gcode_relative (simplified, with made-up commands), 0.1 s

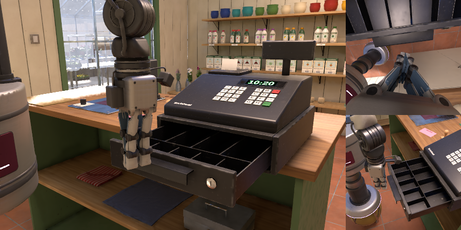R 425 173 1002, 0 0 -100, 94 -35 0, 0. Camera 790 -199 1219, -58 78 -25, 80 60 -2

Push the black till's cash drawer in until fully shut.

G91 G1 X0.2 Y0.4 Z-9.1 A-0.3 B0.1 C3.8 S0.2
